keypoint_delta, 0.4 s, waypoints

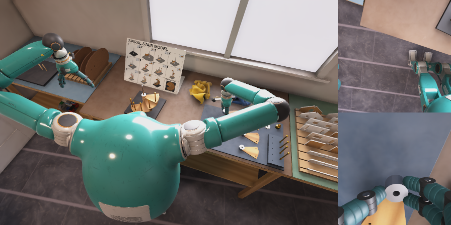R 347 917 659, 20 98 1, 4 -1 100, 18, tips 0 -18 145, 12 18 146, -12 17 146. L -456 666 640, 0 100 0, 100 0 -6, 126, tips 0 75 145, 12 -74 147, -12 -74 147. Base. Camera 992, 0 82 58, 100 0 0

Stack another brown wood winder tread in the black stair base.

R380429514504501522494501493t500515494i500488496m500488496 L500500500
